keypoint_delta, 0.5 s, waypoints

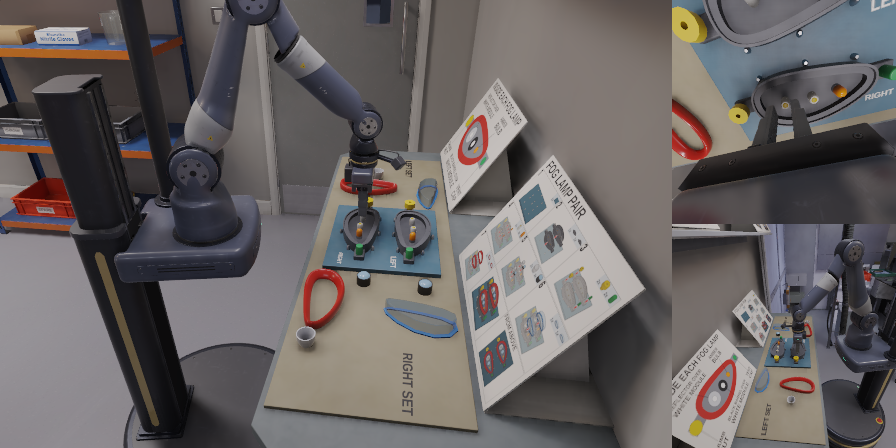R 64 557 987, 0 100 0, -14 0 -99, 22. Base. Camera 625, 0 52 85, 100 1 0

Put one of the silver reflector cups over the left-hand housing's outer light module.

R537484683479499528521499476
